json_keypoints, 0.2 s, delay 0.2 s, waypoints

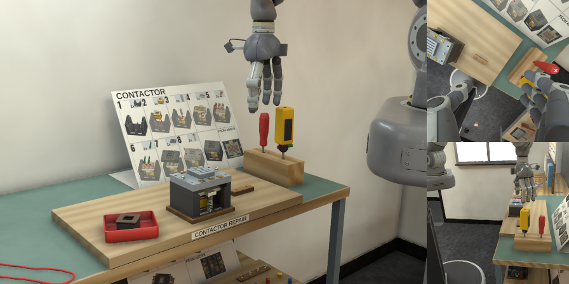R 498 -388 1111, 1 0 -100, 6 -100 0, 105, tips 0 -65 176, 30 63 178, 0 63 178, -30 63 178. Base. Camera 102 807 1321, 39 -88 -25, -91 -41 1
{"arm": {"points": [497.0, -388.0, 1231.1, 494.3, -325.6, 1111.1, 501.6, -450.4, 1111.1], "thumb": [0.0, -65.5, 175.7], "index": [30.3, 62.7, 177.9], "middle": [0.0, 62.8, 178.0], "ring": [-30.3, 63.1, 178.1]}, "base": [0.0, 0.0, 0.000]}

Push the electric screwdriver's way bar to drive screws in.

{"arm": {"points": [474.8, -479.9, 1231.2, 495.6, -421.5, 1110.8, 454.3, -540.3, 1111.7], "thumb": [0.0, -65.8, 175.4], "index": [30.3, 62.7, 177.8], "middle": [0.0, 63.0, 178.0], "ring": [-30.3, 63.5, 178.0]}, "base": [-0.7, 0.0, 0.000]}
